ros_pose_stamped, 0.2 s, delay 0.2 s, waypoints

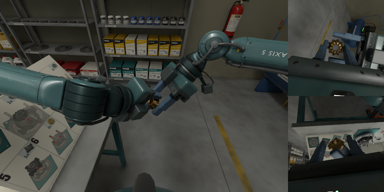R 396 -30 211, -11 63 -77, -98 -18 0, 58. L 396 -22 219, 60 -57 -56, 12 -63 77, 42. Base. Camera 114 0 475, 77 0 -64, 0 -100 0
right_pose: {position: {x: 0.3963, y: -0.0301, z: 0.2106}, orientation: {x: -0.722, y: 0.604, z: 0.260, w: 0.216}}
right_gripper: {position: 0.0583}
left_pose: {position: {x: 0.3964, y: -0.0223, z: 0.2188}, orientation: {x: 0.864, y: 0.185, z: 0.263, w: 0.387}}
left_gripper: {position: 0.0417}
base: {forward: 0.0000, left: 0.0000, turn_left: 0.000}

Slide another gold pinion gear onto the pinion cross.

right_pose: {position: {x: 0.3964, y: -0.0303, z: 0.2110}, orientation: {x: -0.721, y: 0.603, z: 0.262, w: 0.219}}
right_gripper: {position: 0.0024}
left_pose: {position: {x: 0.3961, y: -0.0217, z: 0.2198}, orientation: {x: 0.866, y: 0.185, z: 0.265, w: 0.381}}
left_gripper: {position: 0.0323}
base: {forward: -0.0001, left: -0.0001, turn_left: 0.000}
